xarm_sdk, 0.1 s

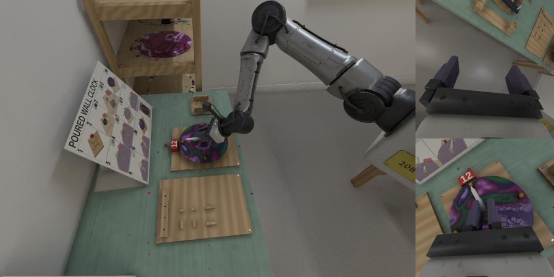R 360 -590 73, 42 -66 -63, -84 -54 0, 14. L 467 191 274, 43 -39 -81, -35 -90 25, 94. Base. Camera 659 -209 659, -40 -47 -79, -76 64 1
right.set_servo_cartesian([359.8, -590.1, 72.8, 179.8, -51.1, -57.5])
right.set_gripper_position(125)
left.set_servo_cartesian([466.5, 191.0, 274.5, 162.8, -32.0, -12.0])
left.set_gripper_position(850)
base.move(0.0, 0.0, 0.0)

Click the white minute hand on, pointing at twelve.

right.set_servo_cartesian([359.8, -590.1, 71.8, 179.8, -51.1, -57.6])
right.set_gripper_position(269)
left.set_servo_cartesian([466.5, 190.9, 274.1, 162.8, -32.0, -12.0])
base.move(0.0, 0.1, 0.0)
